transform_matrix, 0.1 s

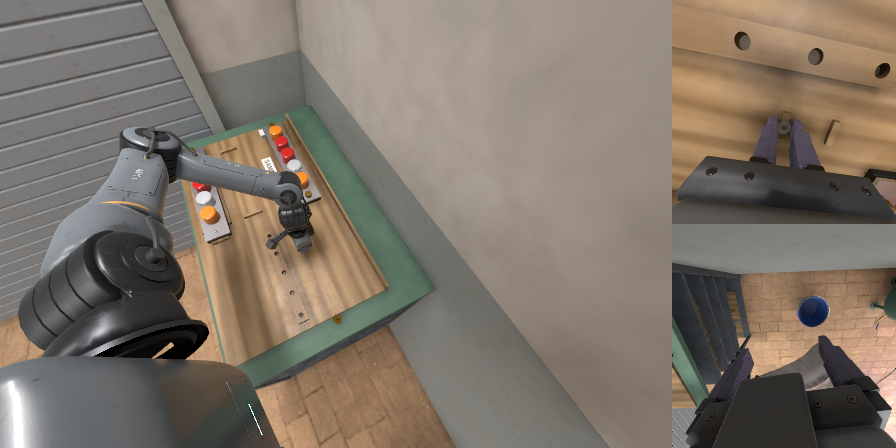R 363 -337 267, 0 0 -100, 0 -100 0, 94. L 304 412 33, 0 0 -100, 15 99 0, 20. Base. Head 55 61. Camera 197 54 831, 27 40 -87, 82 -57 0
right matrix: 1.000 0.000 0.000 0.363 0.000 -1.000 0.000 -0.337 0.000 0.000 -1.000 0.267; gripper: 0.094
left matrix: -0.989 0.148 0.002 0.304 0.148 0.989 0.000 0.412 -0.002 0.000 -1.000 0.033; gripper: 0.020
base: 0.000 0.000 0.000
head: 0.968 1.065

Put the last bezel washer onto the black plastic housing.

left matrix: -0.989 0.148 0.002 0.304 0.148 0.989 -0.001 0.412 -0.002 0.000 -1.000 0.033; gripper: 0.014
